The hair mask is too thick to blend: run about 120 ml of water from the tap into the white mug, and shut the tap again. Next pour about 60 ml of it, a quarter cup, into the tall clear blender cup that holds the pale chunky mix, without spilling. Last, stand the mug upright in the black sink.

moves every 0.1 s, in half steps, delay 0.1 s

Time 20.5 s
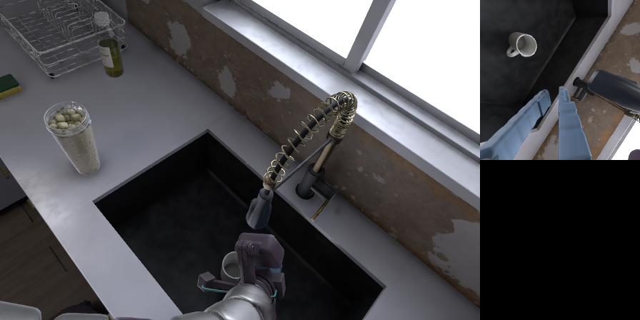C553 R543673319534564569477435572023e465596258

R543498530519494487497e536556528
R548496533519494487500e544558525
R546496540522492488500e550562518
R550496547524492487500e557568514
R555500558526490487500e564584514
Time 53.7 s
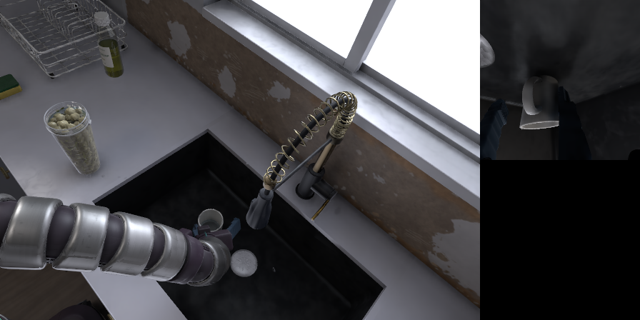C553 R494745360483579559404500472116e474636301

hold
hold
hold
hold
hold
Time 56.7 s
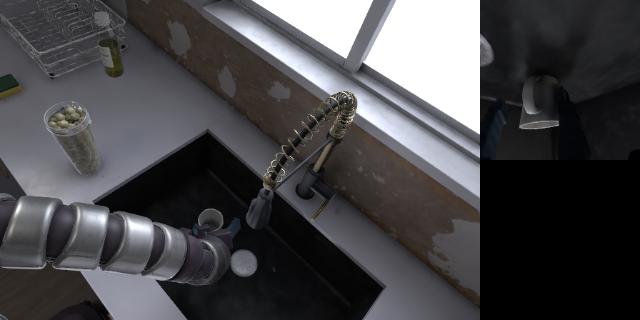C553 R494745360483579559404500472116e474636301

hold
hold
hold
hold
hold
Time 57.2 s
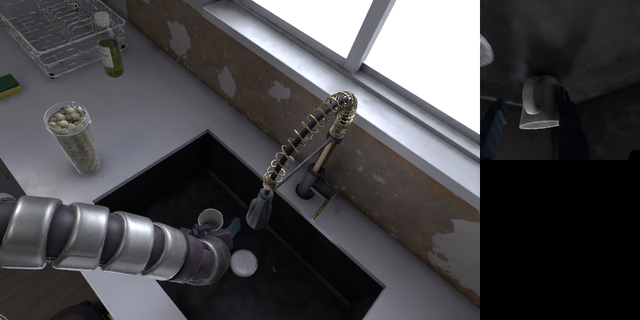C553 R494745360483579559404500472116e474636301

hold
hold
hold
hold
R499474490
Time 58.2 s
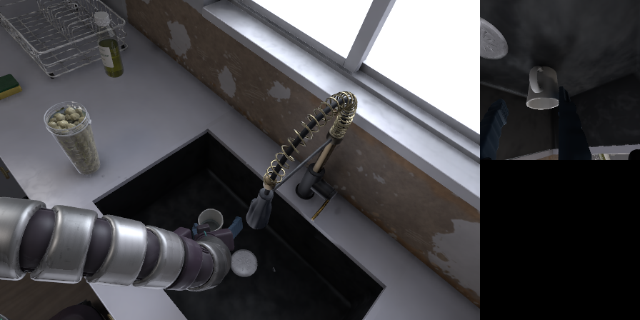C553 R495730354484579560404501473116e474621292

R504422484
R500446492
R498470499
hold
hold
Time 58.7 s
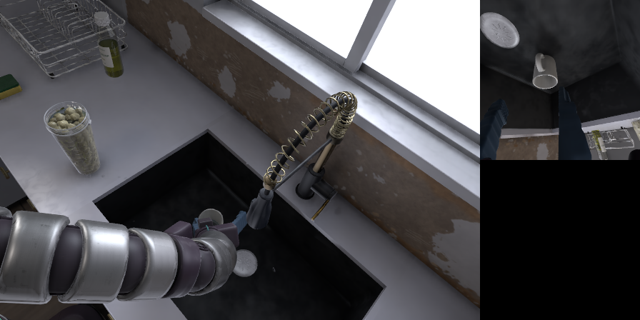C553 R495713350484579559404501473116e473607285

hold
hold
hold
hold
hold
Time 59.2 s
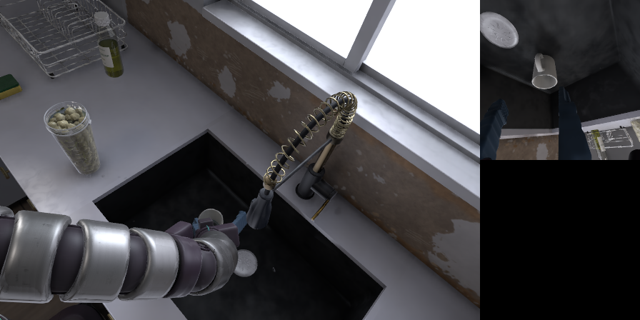C553 R495713350483579559404500473116e473607285

hold
hold
hold
hold
hold
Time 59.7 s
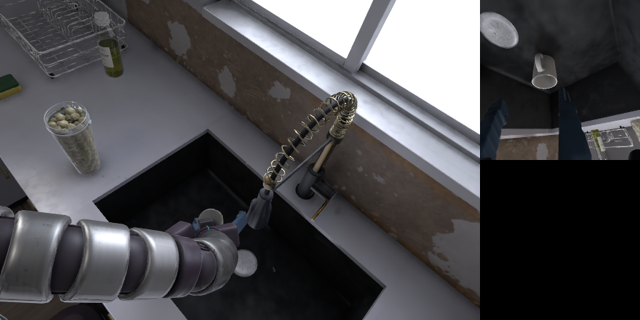C553 R495713350483579559404500473116e473607285

hold
hold
hold
hold
hold
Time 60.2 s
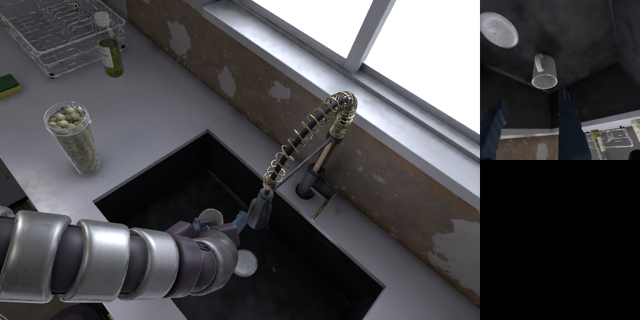C553 R495713350483579559404500473116e473607285

hold
hold
hold
hold
hold
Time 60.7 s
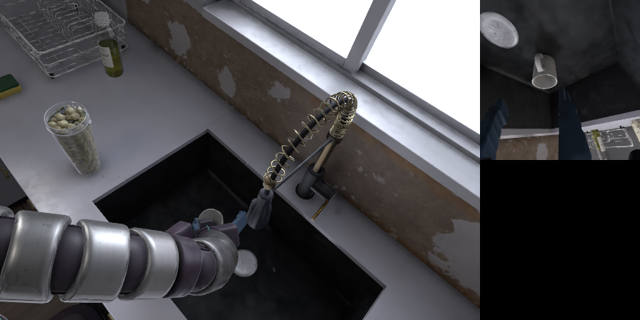C553 R495713350483579559404500473116e473607285

hold
hold
hold
hold
hold
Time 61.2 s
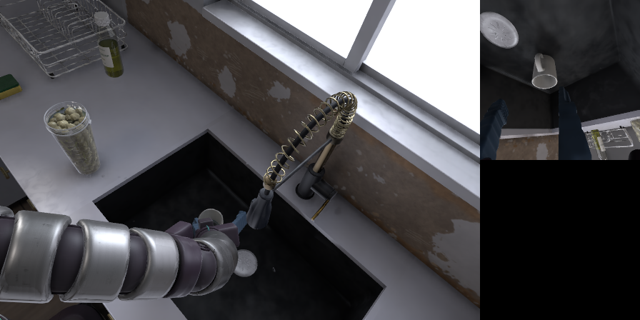C553 R495713350483579559404500473116e473607285

hold
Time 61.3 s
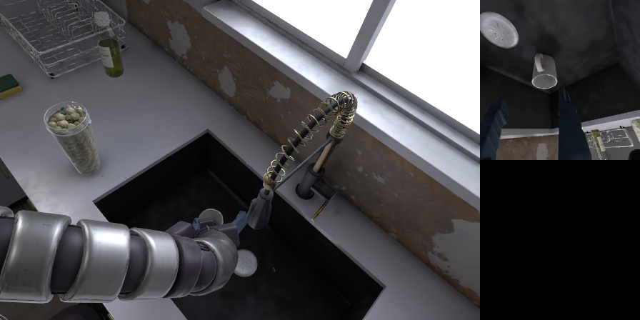C553 R495713350483579559404500473116e473607285

hold
hold
hold
hold
hold
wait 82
done
